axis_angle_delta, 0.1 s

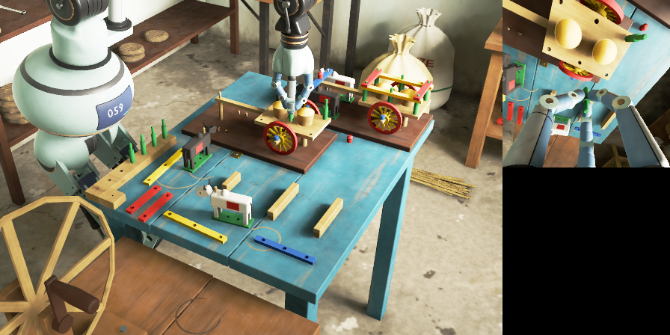R 591 0 166, 0 0 -100, 99 -11 0, 8, tips 0 -12 147, 9 6 147, -12 7 147. Base. Camera 1123 -1082 849, -41 70 -58, 86 51 -1

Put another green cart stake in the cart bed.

position: 3.1 2.4 -1.1; rotation: 0.03 -0.10 0.99 4.8; gripper: 0.0; thumb: 0.0 0.3 -0.2; index: -0.5 -0.3 -0.3; middle: 0.6 -0.3 -0.3
